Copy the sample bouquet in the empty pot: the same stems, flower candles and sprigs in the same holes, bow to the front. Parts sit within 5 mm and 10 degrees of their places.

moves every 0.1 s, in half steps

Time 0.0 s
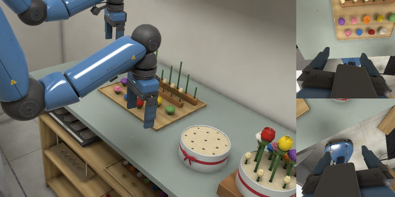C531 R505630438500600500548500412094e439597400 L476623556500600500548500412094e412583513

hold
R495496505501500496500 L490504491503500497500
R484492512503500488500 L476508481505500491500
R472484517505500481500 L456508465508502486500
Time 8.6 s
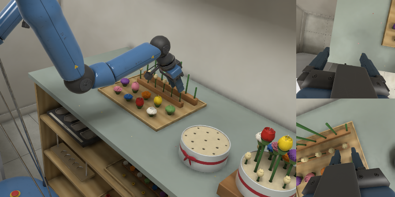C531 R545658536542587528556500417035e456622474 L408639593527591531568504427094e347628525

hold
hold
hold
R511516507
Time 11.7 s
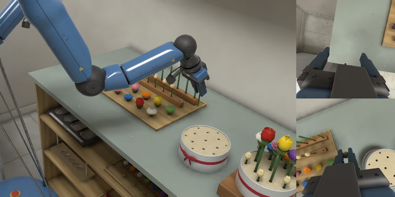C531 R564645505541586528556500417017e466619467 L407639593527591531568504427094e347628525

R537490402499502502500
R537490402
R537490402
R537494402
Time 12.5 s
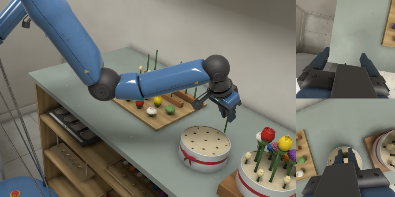C531 R580644464541587528556501417017e479613452 L407638593527591531568504427094e347628525

R513524466
R506516487
hold
hold
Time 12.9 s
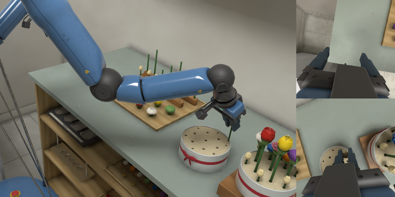C531 R582648459541587528555501417017e480612450 L408639593527591531568504427094e347628525

hold
R497506497499500502500
R493514496
R494514498
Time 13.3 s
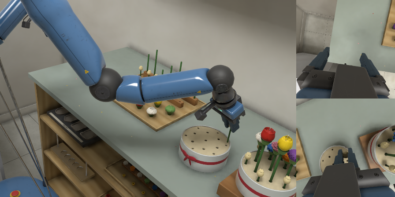C531 R581648459540587528555501417017e479613450 L407638593527591531568504427094e347628525

R498512499
R500512500
R500516500
R500522500
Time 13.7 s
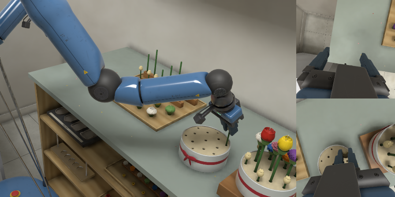C531 R581652459540587528555501417017e479613450 L407639593527591531568504427094e347628525

R500528500
R500534500
R500538500
R498534499
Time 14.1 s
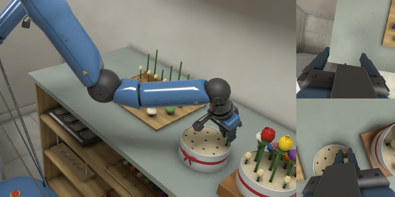C531 R581660459540587528555501417017e478614450 L408638593527591531568504427094e347628525

R498524499
R498514499
hold
hold
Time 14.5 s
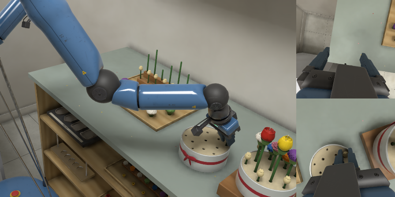C531 R581663459541587528555501417017e478614450 L407638593527591531568504427094e347628525

R498502499499500502510
R498502499499498502509
hold
R500502500
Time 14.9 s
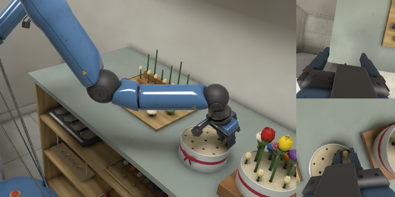C531 R581663459540587528556501417026e478614450 L408639593527591531568504427094e347628525

hold
hold
hold
hold
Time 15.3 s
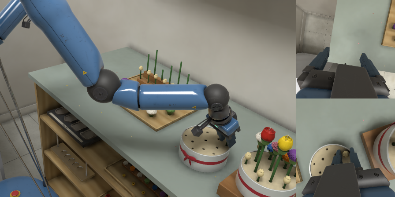C531 R581663459540587528556501417026e478614450 L407639593527591531568504427094e347628525

hold
R500476500
R498452501
R492442512
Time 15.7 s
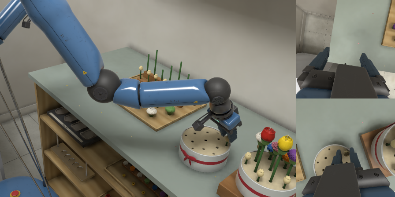C531 R581656459540587528556501417026e478614450 L408638593527591531568504427094e347628525

R486446529500500500508
R472462555
R462480579
R457492590
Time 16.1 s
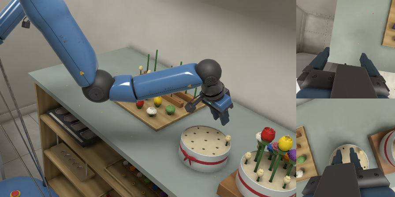C531 R574649472540587528556500417033e474616455 L407638593527591531568504427094e347628525

R456498594
R454506593
R454510591
R454510591501500498500
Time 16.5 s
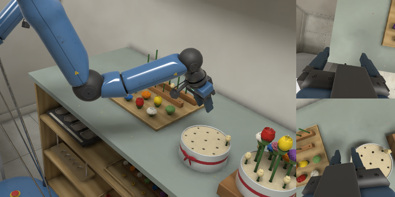C531 R564651493540587527556500417034e465620461 L407639593527591531568504427094e347628525

R456510592
R454512591
R454512591
R455512589
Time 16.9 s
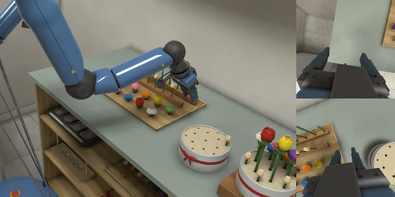C531 R553653513541587527556500417034e458622467 L407639593527591531568504427094e347628525

R455512589
R455514589
R456512592
R457512588
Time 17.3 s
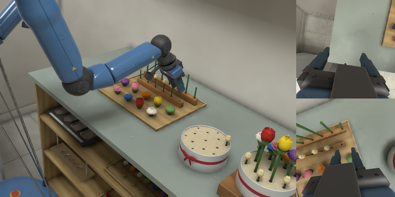C531 R544656533541587527556500417034e455623472 L407638593527591531568504427094e347628525

R459510582
R467508566
R477504547
R487502523
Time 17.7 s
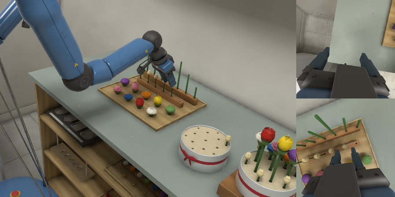C531 R537658546541587527556500417034e454622477 L407639593527591531568504427094e347628525

hold
hold
R501500498501500498500
hold
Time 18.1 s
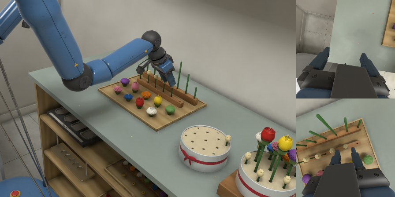C531 R537658546542587528556500417034e454622477 L408638593527591531568504427094e347628525

R505508504
R516524511
R523534513
R523534513
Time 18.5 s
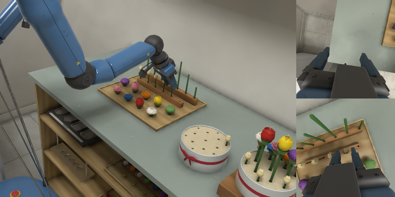C531 R540663548542587528556500417034e456621479 L407638593527591531568504427094e347628525

R516522509
R505510504
hold
hold
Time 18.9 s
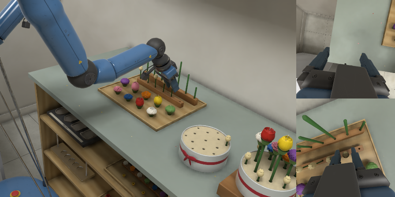C531 R542666549542587528556500417034e457620480 L407639593527591531568504427094e347628525

R500498500500498500466
hold
hold
hold
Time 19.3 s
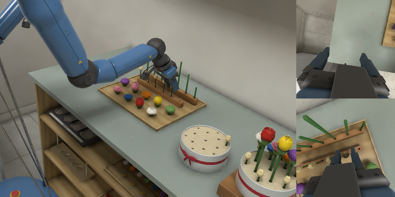C531 R542666549541587528557500417025e457620480 L408639593527591531568504427094e347628525

hold
hold
hold
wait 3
R500474500
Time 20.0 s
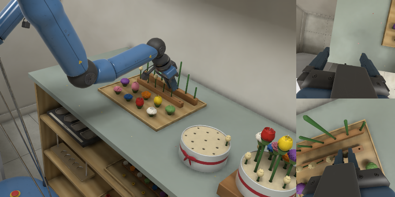C531 R542666549541587528556500417017e457620480 L408639593527591531568504427094e347628525

R501448496
R504438476
R511442451
R519454424
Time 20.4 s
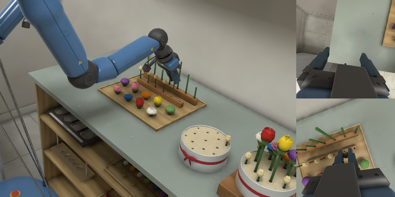C531 R543654544542586528557500418017e458620478 L407639593527591531568504427094e347628525

R524466405
R526476397
R527482395
R527486393
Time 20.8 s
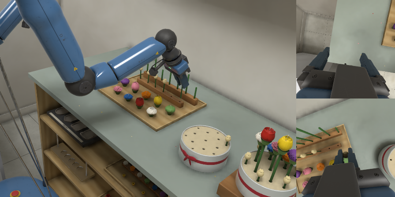C531 R549648522541587528557500418017e457622470 L408638593527591531568504427094e347628525

R527488393
R527490393
R527490393
R527490393
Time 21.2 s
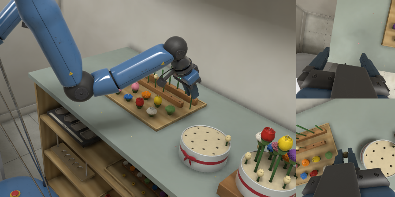C531 R555645498541587528557500418017e458623463 L407639593527591531568504427094e347628525

R527492393498502501500
R527494393
R527496393
R527496393
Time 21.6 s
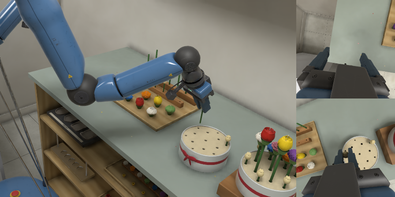C531 R561644475541587528556500417017e463622456 L407639593527591531568504427094e347628525

R527498393
R526502397
R522508404
R517518432
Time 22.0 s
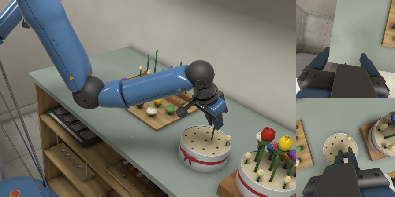C531 R567644452541587528556500417017e468619448 L408638593527591531568504427094e347628525

R509524461
R504516485
R501506496
hold
